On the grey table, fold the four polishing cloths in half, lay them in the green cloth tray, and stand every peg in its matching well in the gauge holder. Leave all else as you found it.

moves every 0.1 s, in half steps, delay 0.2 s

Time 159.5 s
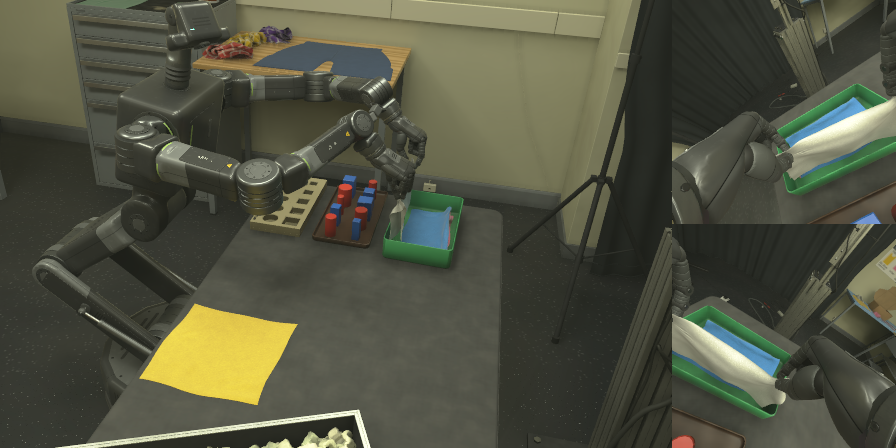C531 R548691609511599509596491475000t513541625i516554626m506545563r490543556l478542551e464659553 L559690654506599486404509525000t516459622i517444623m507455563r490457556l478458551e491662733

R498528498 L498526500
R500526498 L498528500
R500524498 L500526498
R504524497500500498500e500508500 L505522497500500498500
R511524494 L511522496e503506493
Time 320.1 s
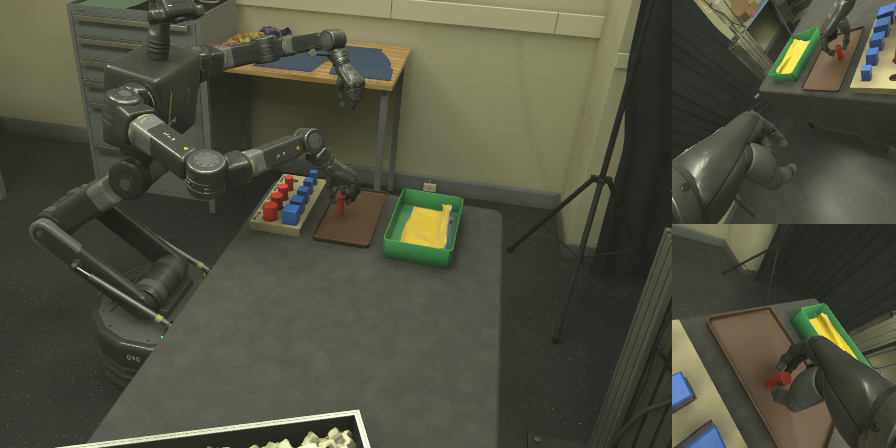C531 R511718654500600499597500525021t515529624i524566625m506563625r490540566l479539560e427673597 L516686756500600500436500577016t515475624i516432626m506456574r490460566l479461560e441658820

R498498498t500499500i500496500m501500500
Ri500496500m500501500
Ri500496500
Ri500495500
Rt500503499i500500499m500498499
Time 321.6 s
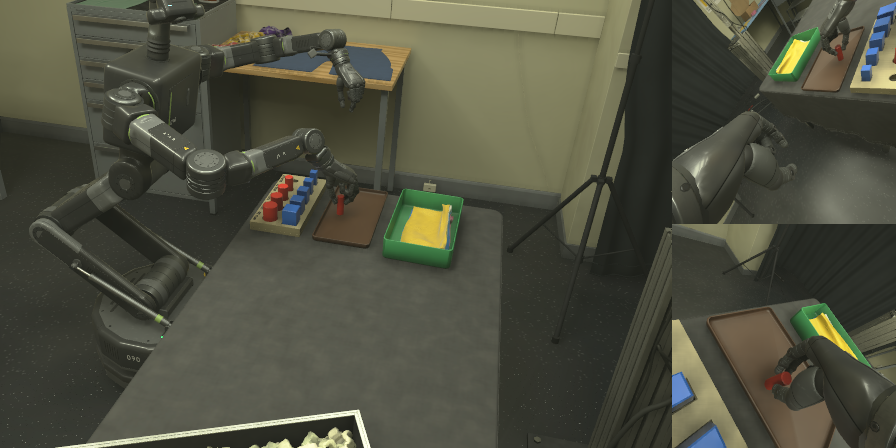C531 R511718654500600499597500525013t515531624i524558625m506560625r491540559l479540554e427673597 L516686756500600500436500577016t515475624i516432626m506456574r490460566l479461560e441658820

R498486498r500501498l500501498
R498474498i499495498e504482499
R498466498l500501499
R498456498t500510497m499495498r499501499
R498450498
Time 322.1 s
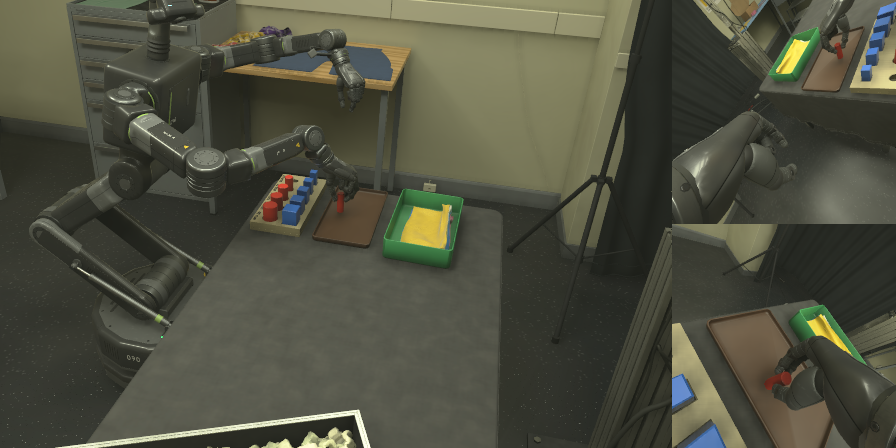C531 R511714654500600500597500525013t515531624i523558625m506560625r490541557l479541551e427671597 L516685756500600500436500577016t515475624i516432626m506456574r490460566l479461560e441658820

R493440506r500502499
R481434516m500495498
R468444531
R461468539
R456488546
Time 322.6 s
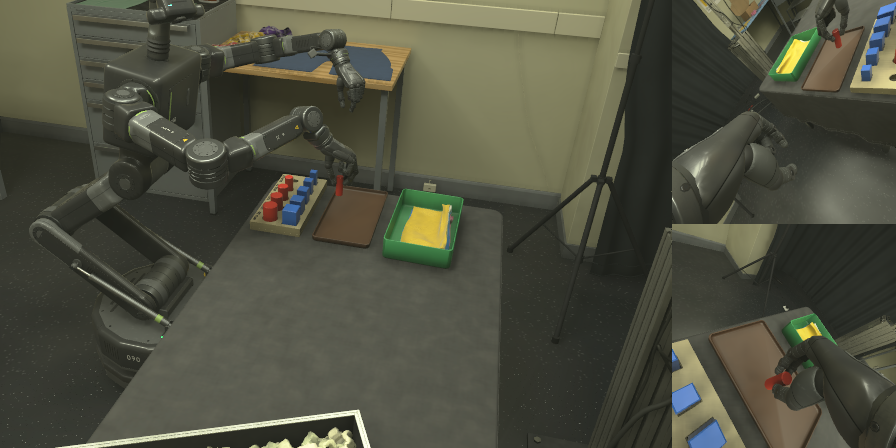C531 R508701657500600499597500525013t515531624i523558625m506560625r490543556l478541551e428665596 L516686756500600500436500577016t515475624i516432626m506456574r490460566l479461560e441658820

R453496550e507496507
R448498554e508496509
R443498559t501511497m500494498e511498514
R439498561e515500522
R441498561
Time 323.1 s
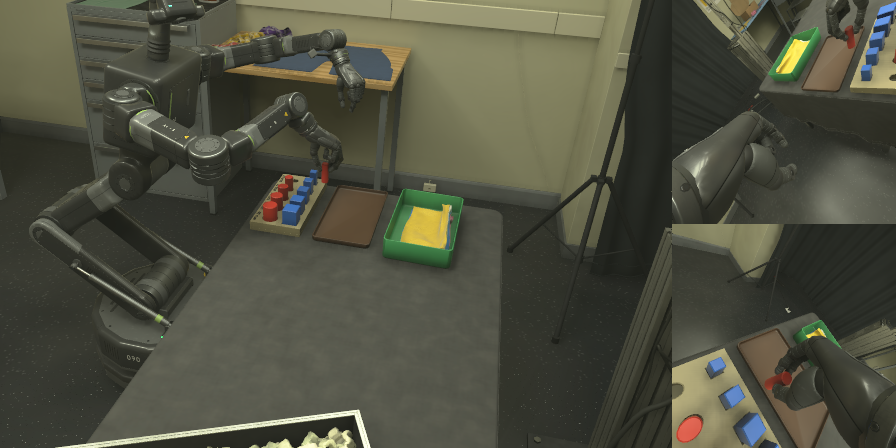C531 R495699672501600500597499525013t515531624i523558625m506560625r490543556l478541551e430664598 L516685756500600500436500577016t515475624i516432626m506456574r490460566l479461560e441658820

R443498559
R443498559
R448500554
R451500551
R458512543
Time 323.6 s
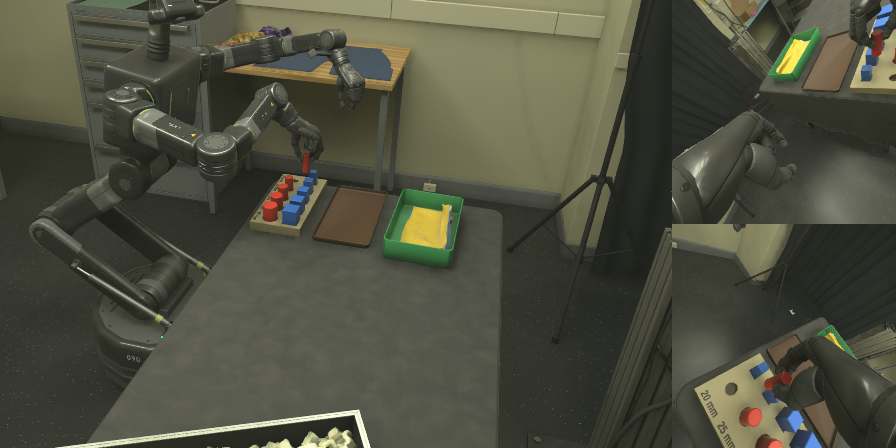C531 R483699685501600500597499525013t515531624i523558625m506560625r490543556l478541551e434665604 L516686756500600500436500577016t515475624i516432626m506456574r490460566l479461560e441659820

R466530533
R477542519e502520512
R489540508e499518504
R496532501
R498526498
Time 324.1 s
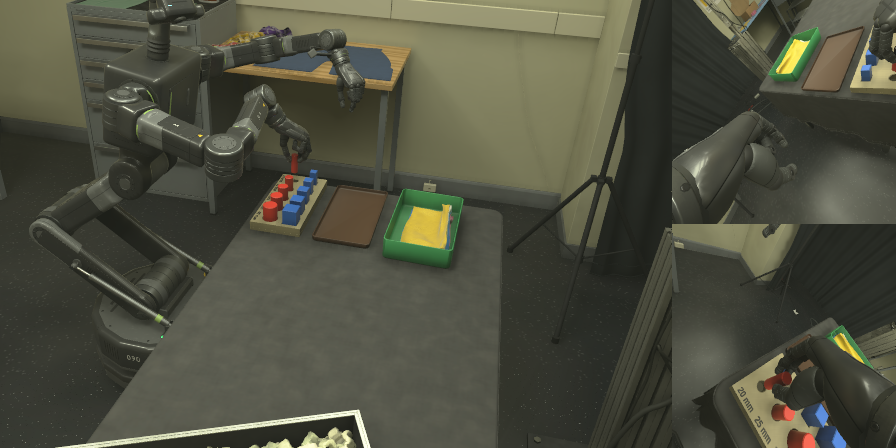C531 R476708693500600500597500525013t515531624i523558625m506560625r490543556l478541551e436669609 L516686756500600500436500577016t515475624i516432626m506456574r490460566l479461560e441658820

R500514498
R498506498
hold
R498498498
hold
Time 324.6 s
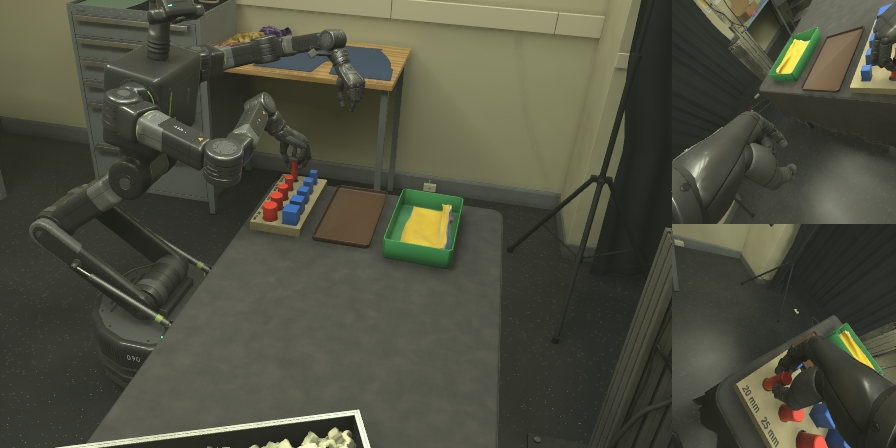C531 R476711693500600500597500525013t515531624i523558625m506560625r490543556l478541551e435671609 L516686756500600500436500577016t515475624i516432626m506456574r490460566l479461560e441658820

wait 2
R500500498
R500504498
R502508498
R500508500
R498508498
R496510499
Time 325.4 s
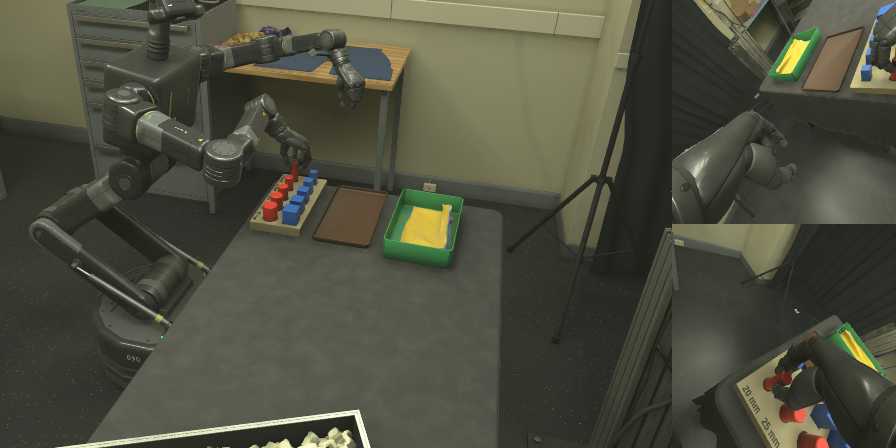C531 R476713693500600500597500525013t515531624i523558625m506560625r490543556l478541551e435672609 L516686756500600500436500577016t515475624i516432626m506456574r490460566l479461560e441658820

R498510498
R498510500
R498508500
R498508498
R500510498
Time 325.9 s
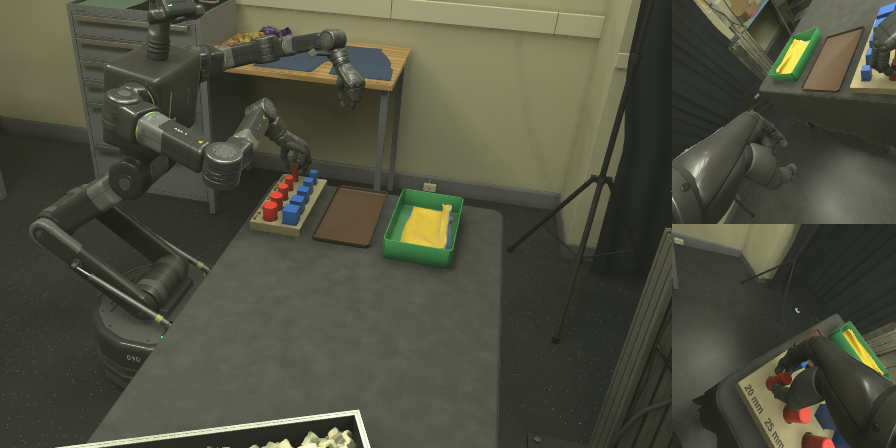C531 R476716693500600500597500525013t515531624i523558625m506560625r490543556l478541551e435674609 L516686756500600500436500577016t515475624i516432626m506456574r490460566l479461560e441658820

R498510498
R498508498
R498498498
hold
hold
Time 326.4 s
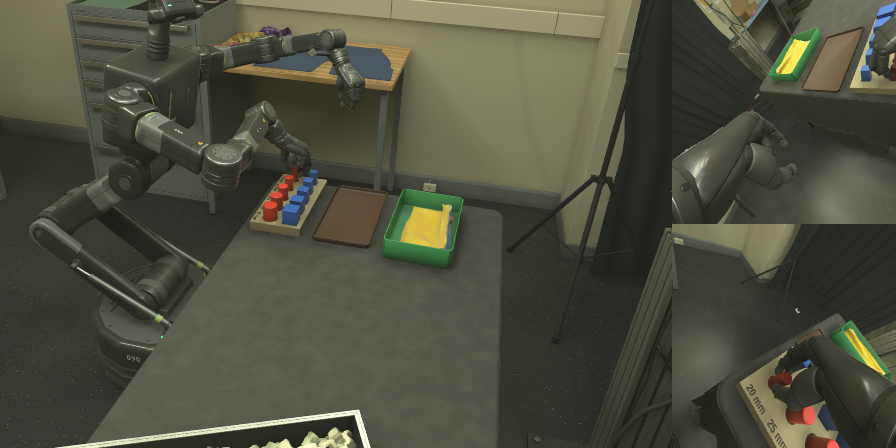C531 R476717693501600500597500525012t515531624i523558625m506559625r490543556l478541551e434675609 L516685756500600500436500577016t515475624i516432626m506456574r490460566l479461560e441658820

hold
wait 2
Rt500509498i500496499m500495498
Rt500504499i500498500m500498499
Rt500499500i500501500m500501500
Rt500499500m500501500
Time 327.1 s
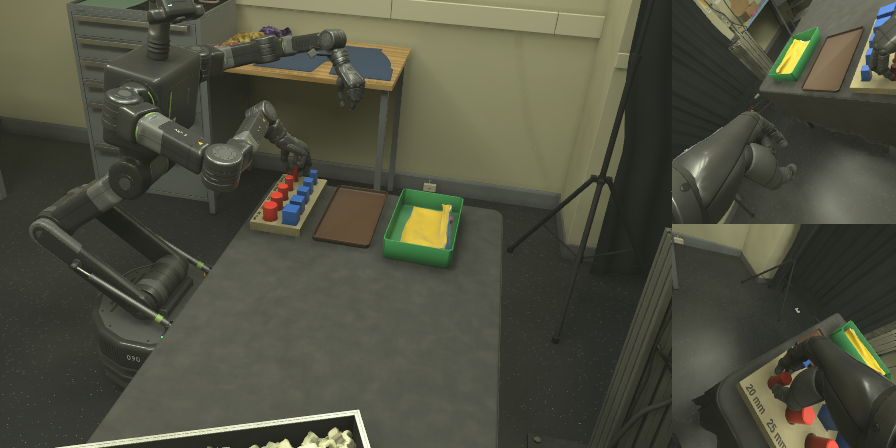C531 R476717693500600500597500525014t515530624i524559625m506560625r490543556l478541551e434675609 L516686756500600500436500577016t515475624i516432626m506456574r490460566l479461560e441658820

Rt500498500i500502500m500502500
Rt500498500i500502500m500502500
Rt500496500i500505500m500505500
Rt500496500i500507500m500507500r500499502l501498503
Ri500506500r500498506l500498505
Rt500499500i500504500r500499504
Rr500497504
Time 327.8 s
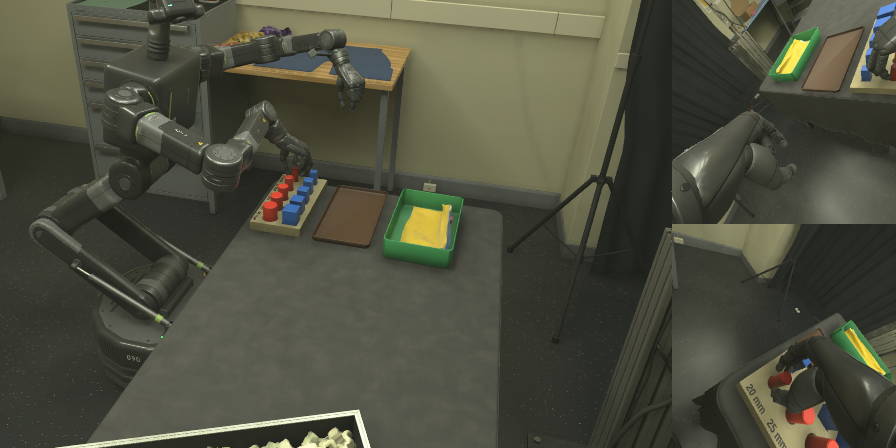C531 R476717693500600500597500525027t515525624i524567625m506568625r490542559l479540554e434675609 L516686756500600500436500577016t515475624i516432626m506456574r490460566l479461560e441658820

Rr500498504l501500502
hold
Rl500500502
Rr500501501l500500502
Rr500501501
R498494498t500496500i500505500m500505500r500501501
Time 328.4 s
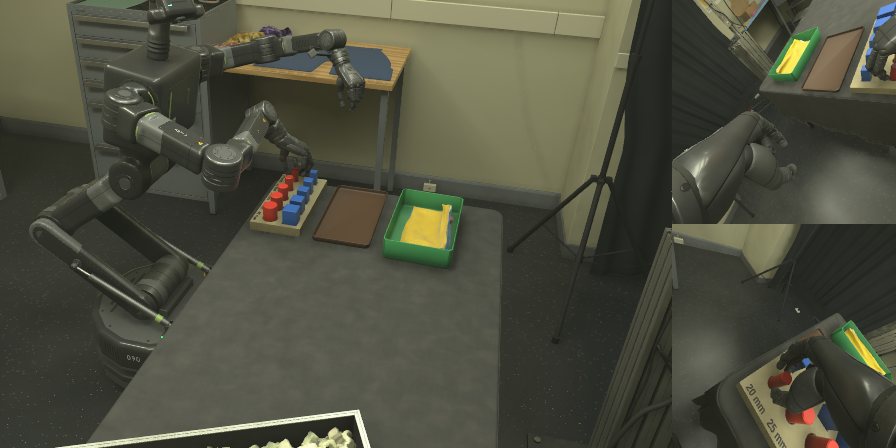C531 R476717693500600500597500525029t515525624i524568625m506569625r490540565l479539559e434675609 L516686756500600500436500577016t515475624i516432626m506456574r490460566l479461560e441658820

R498488498t500490500i500510500m500510500l500500501
R498480498i500510500m500509500
R498472498
R498464498i500502500
R498458498t500499500
R497454495
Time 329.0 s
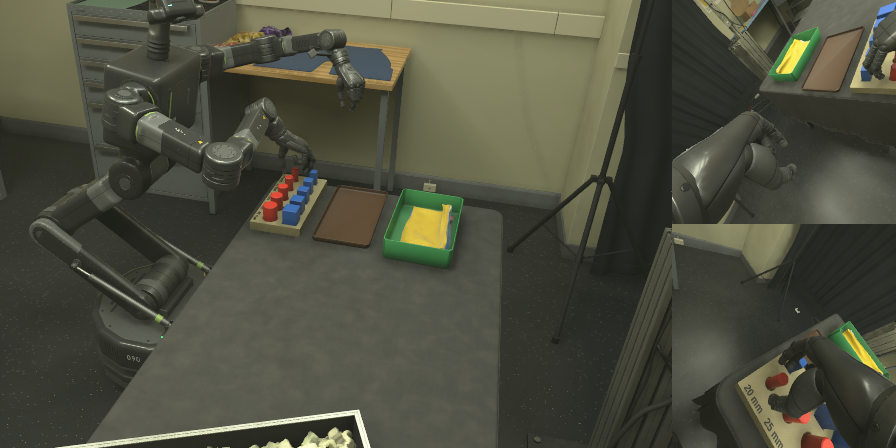C531 R476712693500600500597500525049t515515624i524579625m506579625r490540566l478539560e435672609 L516686756500600500436500577016t515475624i516432626m506456574r490460566l479461560e441658820

R499446484500504500500
R500442467500508500500
R501442453502510502500e488466470
R499448443502512502500e482468463
R498456439500512500500
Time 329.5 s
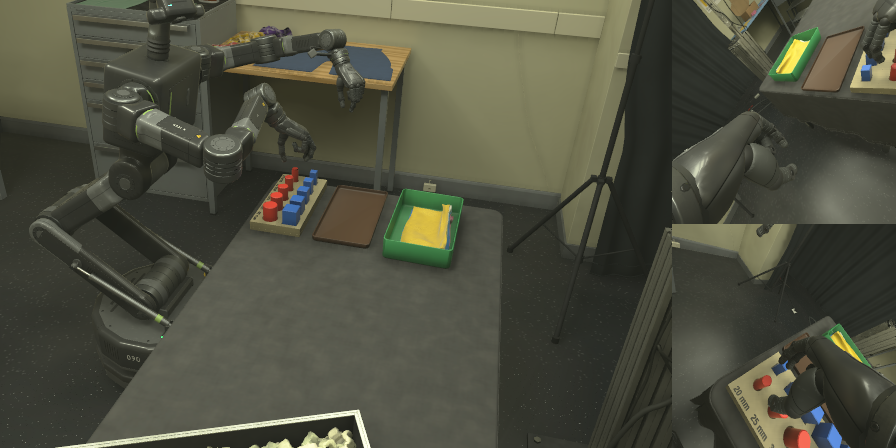C531 R476699687500600500598500521050t515515624i524579625m506579625r490540566l478539560e434666606 L516686756500600500436500577016t515475624i516432626m506456574r490460566l479461560e441658820

R498466441500512500500
R498470441500510500500
R496474442500510500500
R496478440500510500500
R496478440500510500500
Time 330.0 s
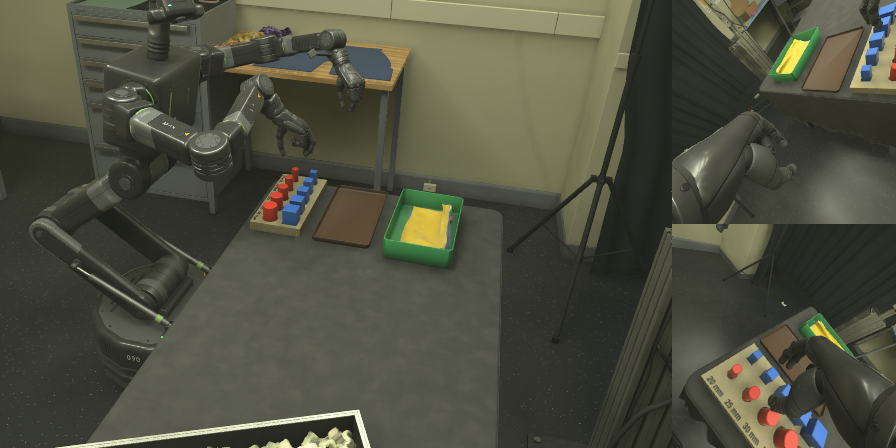C531 R476691674500600501599500512050t515515624i524579625m506579625r490540566l478539560e428661595 L516686756500600500436500577016t515475624i516432626m506456574r490460566l479461560e441658820

R495480438500510500500
R495480438500510500500
R493482436500510500500e465486466
R493482434498510500500
R492482432498510500500
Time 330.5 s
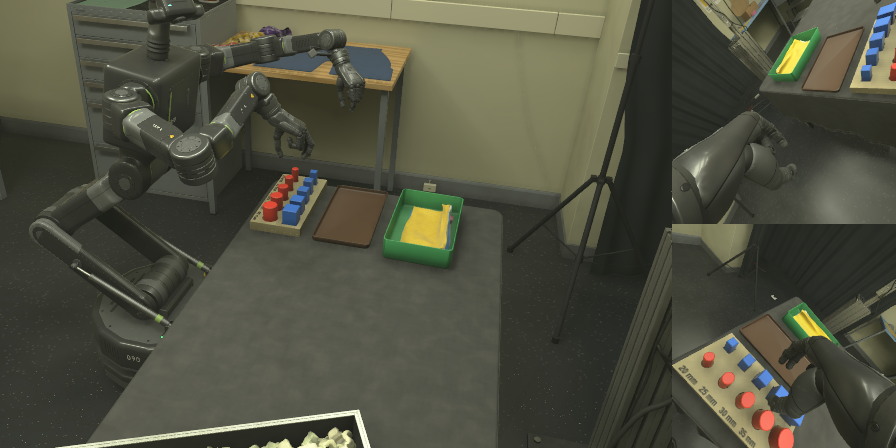C531 R476686659500600501600500503050t515515624i524579625m506579625r490540566l478539560e419659586 L516686756500600500436500577016t515475624i516432626m506456574r490460566l479461560e441658820

R494484432500510500500
R494486430500510500500
R494488428500510500500
R493488426500510500500
R491490426500510500500
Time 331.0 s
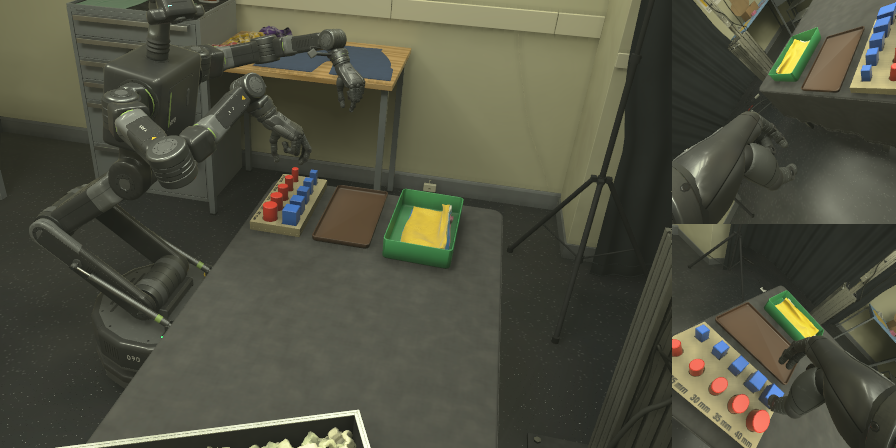C531 R474683642500600500600500495050t515515624i524579625m506579625r490540566l478539560e408658577 L516686756500600500436500577016t515475624i516432626m506456574r490460566l479461560e441659820

R491492426500508500500
R492492428500508500500e448494474
R491494435500508500500e453492479
R492496442500508500500
R494498452500506500500
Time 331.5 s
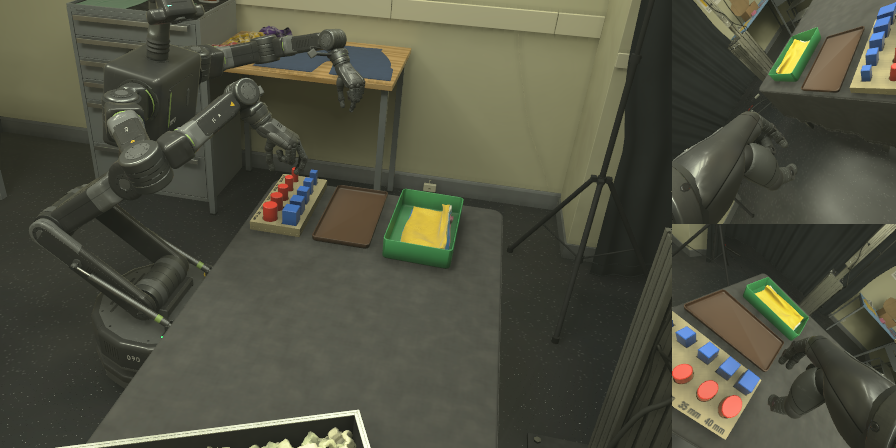C531 R473681624500600501599500487050t515515624i524579625m506579625r490540566l478539560e395657571 L516685756500600500436500577016t515475624i516432626m506456574r490460566l479461560e441658820

R494498460500504500500
R494498471500504500500
R496498478
hold
hold
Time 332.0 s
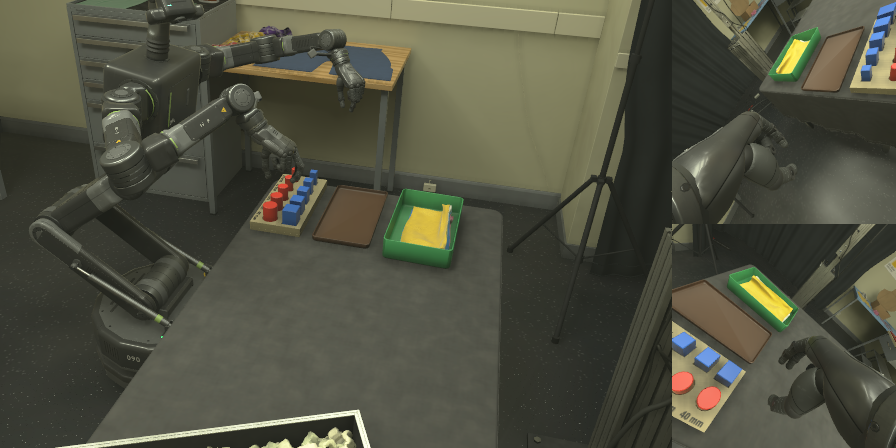C531 R471681613500600501598500482050t515515624i524579625m506579625r490540566l478539560e389657569 L516686756500600500436500577016t515475624i516432626m506456574r490460566l479461560e441658820

hold
hold
hold
hold
hold
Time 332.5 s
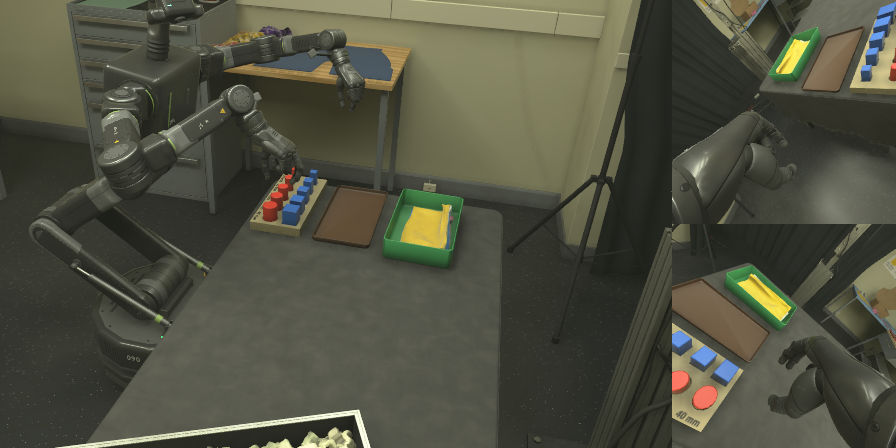C531 R471681613500600501598500482050t515515624i524579625m506579625r490540566l478539560e389657569 L516686756500600500436500577016t515475624i516432626m506456574r490460566l479461560e441658820

hold
R498498500
hold
hold
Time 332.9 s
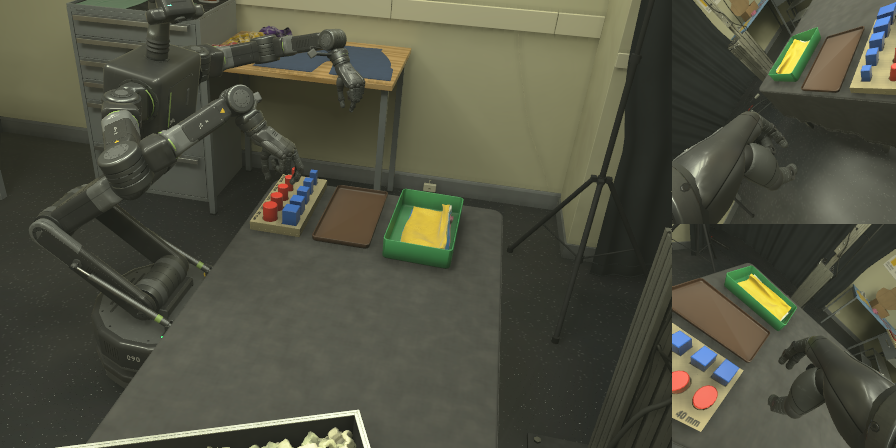C531 R471681613500600501598500482050t515515624i524579625m506579625r490540566l478539560e389657569 L516686756500600500436500577016t515475624i516432626m506456574r490460566l479461560e441658820

R498498500
done
